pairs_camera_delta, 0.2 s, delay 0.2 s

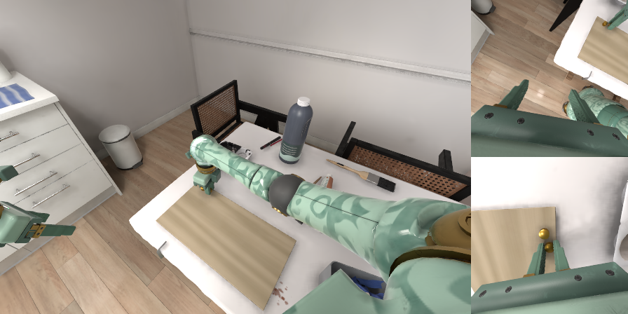R -99 123 732, -2 72 69, 42 -62 66, 17. L -429 158 452, 14 39 91, 94 25 -25, 80. Base. Head -29 44. Camera 1365, 0 -72 -69

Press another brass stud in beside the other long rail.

R: position x=+1 y=-31 z=-31 rotation rx=-0.1 ry=+0.0 rz=+0.1 grip=-17 | L: position x=+0 y=+0 z=+0 | base forward=+0 left=+0 turn_left=+0.0
